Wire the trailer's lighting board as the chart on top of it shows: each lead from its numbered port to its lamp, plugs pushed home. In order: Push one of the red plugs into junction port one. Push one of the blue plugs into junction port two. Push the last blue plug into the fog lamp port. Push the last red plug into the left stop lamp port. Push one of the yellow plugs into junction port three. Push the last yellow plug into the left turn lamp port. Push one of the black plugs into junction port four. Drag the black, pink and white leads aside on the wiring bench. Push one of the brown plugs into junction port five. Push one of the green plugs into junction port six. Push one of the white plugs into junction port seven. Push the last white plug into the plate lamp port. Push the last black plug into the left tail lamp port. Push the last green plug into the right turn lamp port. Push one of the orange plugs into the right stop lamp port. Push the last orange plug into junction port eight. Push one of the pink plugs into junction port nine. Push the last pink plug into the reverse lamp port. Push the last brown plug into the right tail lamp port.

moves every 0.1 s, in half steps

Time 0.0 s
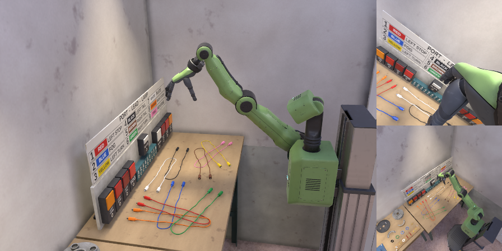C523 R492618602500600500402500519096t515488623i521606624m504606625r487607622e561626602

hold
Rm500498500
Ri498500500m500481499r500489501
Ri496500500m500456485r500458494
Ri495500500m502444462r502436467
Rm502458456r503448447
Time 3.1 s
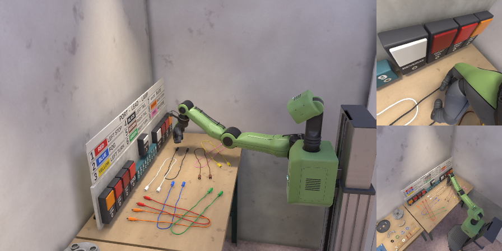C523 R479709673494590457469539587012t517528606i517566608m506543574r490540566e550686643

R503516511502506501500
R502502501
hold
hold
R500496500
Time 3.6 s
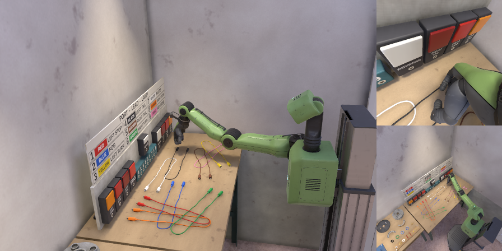C523 R479710674493590458470539587012t517527606i517566608m506543575r490540566e551688643

R501488498e500490500
R501478498e500480500
R500468500e500468500
R498460499e500458500
R498450499e500452500
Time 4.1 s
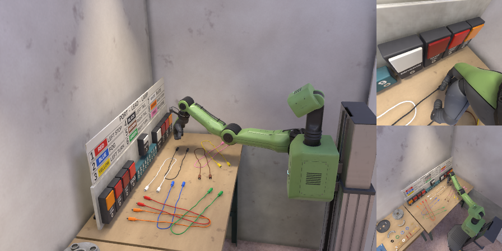C523 R479701674493590458470539587012t517527606i517566608m506543575r490540566e551682643

R501446498e500448500
R500450500e500452500
R500454500e500454500
R500456500e500456500
R500456500e500456500
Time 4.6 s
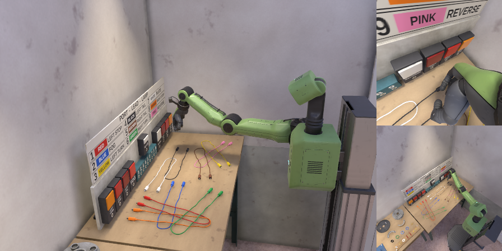C523 R479688674493590457470539587012t517527606i517566608m506543575r490540566e551668643

R500458500e500456500
R498454499e500454500
R498454499e500454500
R500452500e500454500
R500456500e500456500
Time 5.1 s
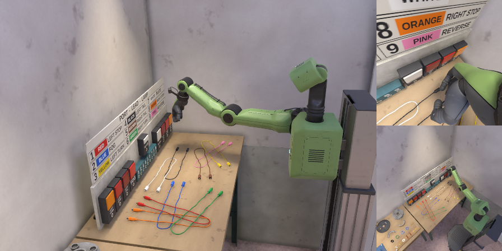C523 R479675674493590457470539587012t517527606i517566608m506543575r490540566e551656643

R500456500e500456500
R498456499e500456500
R498454499e500456500
R500454500e500456500
R500458500e500458500
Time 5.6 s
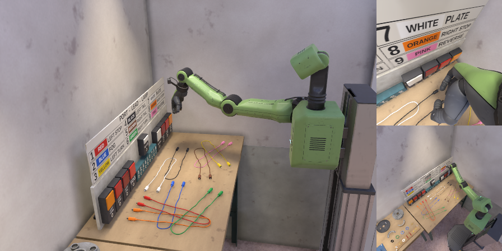C523 R479663674492590457470539587012t517527606i517566608m506543575r490540566e551643643

R500464500e500462500
R500474500e500472500
R498484499e500484500
hold
R500498500
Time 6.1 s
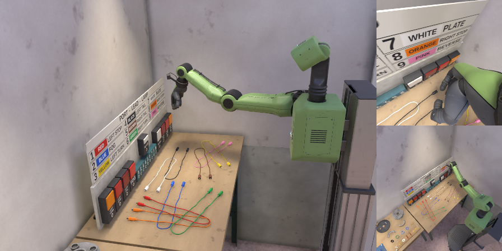C523 R479658674493590458470539587012t517527606i517566608m506543575r490540566e551637643

hold
hold
R501496498
R501490498e500492500
R500482500e500482500
R500472500e500472500
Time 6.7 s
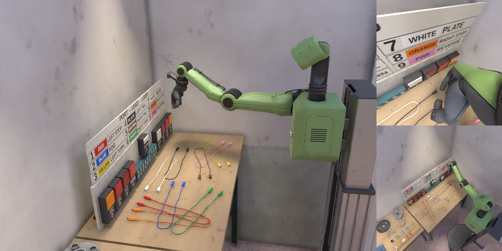C523 R479656674493590458470539587012t517527606i517566608m506543575r490540566e551635643

R500462500e500464500
R500452500e500454500
R500446500e500448500
R501448498e500450500
R501454498e500454500
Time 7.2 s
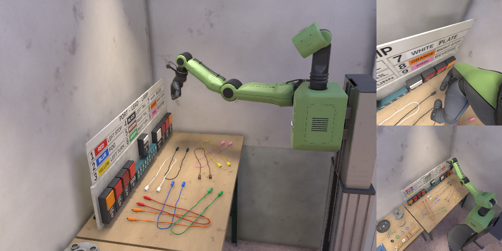C523 R479643674492590457470539587012t517527606i517566608m506543575r490540566e551622643

R498458499e500456500
R498454499e500454500
R500454500e500456500
R500456500e500456500
R500458500e500456500
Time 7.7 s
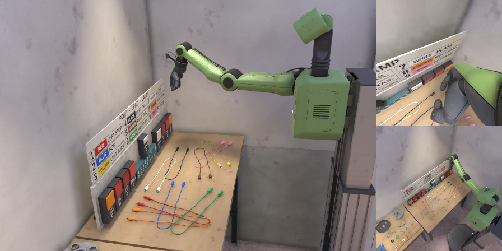C523 R479631674493590457470539587012t517527606i517566608m506543575r490540566e551610643

R500454500e500454500
R500454500e500456500
R500454500e500456500
R500456500e500456500
R500454500e500456500
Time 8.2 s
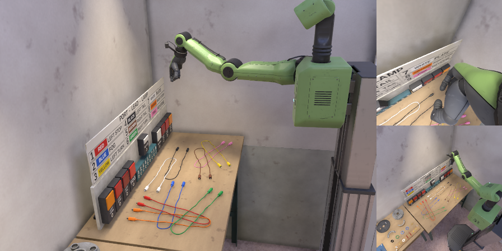C523 R479618674493590457470539587012t517527606i517566608m506543575r490540566e551598643

R498454499e500454500
R498454499e500456500
R499460497e500460500
R501470498e500468500
R500480500e500478500
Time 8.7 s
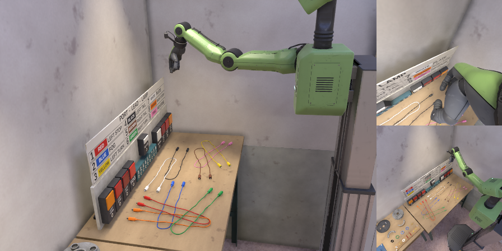C523 R479607674493590458470539587012t517527606i517566608m506543575r490540566e551586643

hold
hold
R500498500
hold
hold
hold
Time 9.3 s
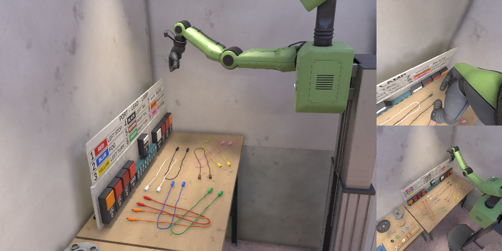C523 R479606674493590458470539587012t517527606i517566608m506543575r490540566e551585643

B499500506
B497500518
B496500533
R499498494 B494500546
R498498492 B492500557
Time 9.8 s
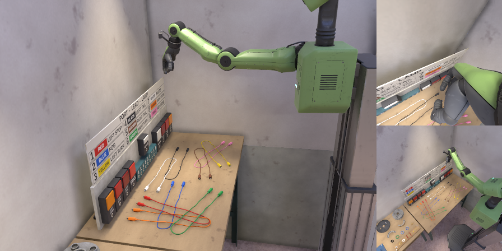C523 R471606660496590457463539584012t517527606i517566608m506543575r490540566e545585635

B491499565
R502500497 B490499570
B490499571
B490499569
R500498500 B491499565
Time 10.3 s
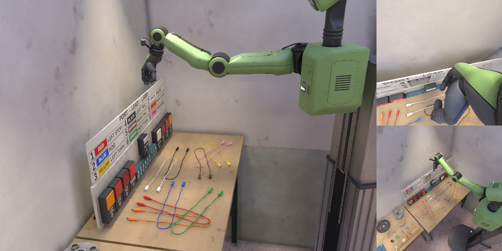C523 R455606613508590458442539572012t517527606i517566608m506543575r490540566e533585609

B492500557
B493500546
B495500534
R500500504 B497500520
B501500509
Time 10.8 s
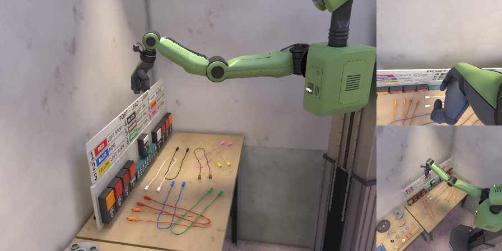C523 R452606583514590460431538562012t517527606i517566608m506543575r490540566e529585592

R499500506 B509500511
B519500524
R493502493 B529501541
B539502554
R494504487 B546503563
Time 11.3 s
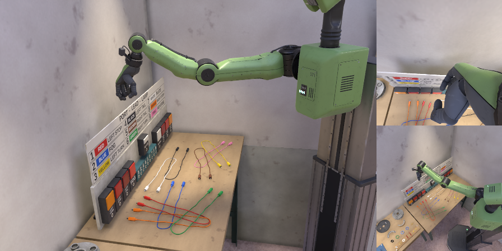C523 R439606557519590461425539553012t517527606i517566608m506543575r490540566e515585574

R498504492 B550503567
B552503569
B551503568
B547503565
B541502557
